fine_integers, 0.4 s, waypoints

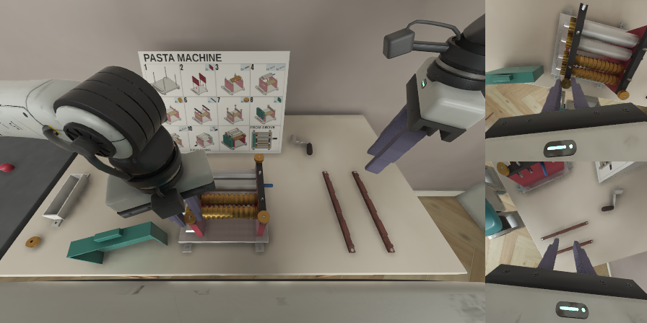R 359 -269 218, 0 -1 -100, 88 -48 0, 37. L 267 109 139, 0 0 -100, 36 -93 0, 24. Base. Head 0 53. Camera 144 0 494, 60 0 -80, 0 -100 0
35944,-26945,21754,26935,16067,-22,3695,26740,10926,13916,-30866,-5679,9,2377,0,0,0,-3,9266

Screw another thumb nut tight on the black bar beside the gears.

35981,-26958,21757,26936,16065,-20,3695,26741,10926,13916,-30893,-5534,9,3472,-7,1,-3,-19,9260
